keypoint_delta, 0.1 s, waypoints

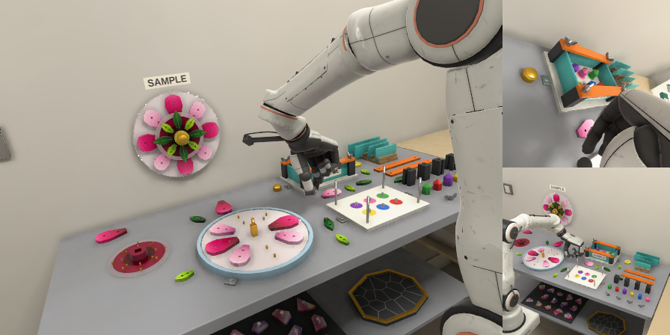R 144 376 777, 20 97 -11, 46 1 89, 0, tips 25 49 154, 26 79 156, 9 62 105, -14 57 93, -30 55 84. Base. Camera 426, -4 34 94, 99 11 0

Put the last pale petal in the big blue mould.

R520507534502495484510495478t500504500i500499499m500500500r500500500l500500500 B500500500
